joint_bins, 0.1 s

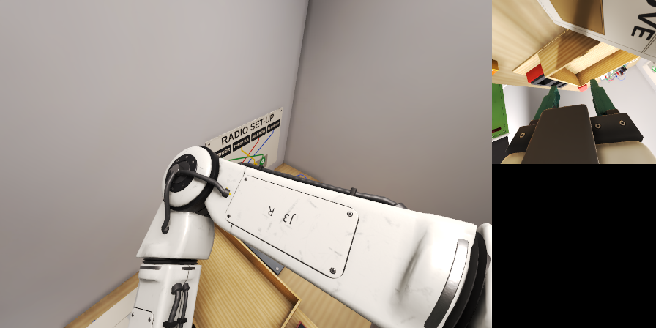R joints -1 83 -125 125 95 -101 62, 559 136 122, -3 -73 -68, 93 -27 25, 61. Torso joints 520. Base. Head -45 38. Camera 504 134 654, 56 -55 -61, -70 -71 0

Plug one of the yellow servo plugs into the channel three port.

106 127 129 115 137 128 120 166 127 128 128 128 128 128
